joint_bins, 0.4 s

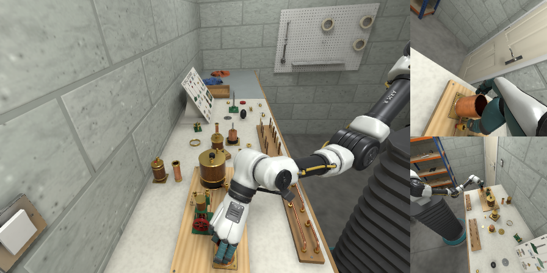R joints 44 -4 60 12 -67 -49, 672 -161 81, 19 -20 -96, 71 70 0, 58, tips 14 9 125, 24 82 125, 7 82 125, -10 43 57, -22 42 51. Torso joints 450. Base. Camera 811 99 592, -32 -79 -52, -91 41 -6

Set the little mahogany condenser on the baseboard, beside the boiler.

129 128 132 127 123 129 187 129 131 128 128 127 128 127 126 128 128 126 132 129 126 133 128 128 128 128
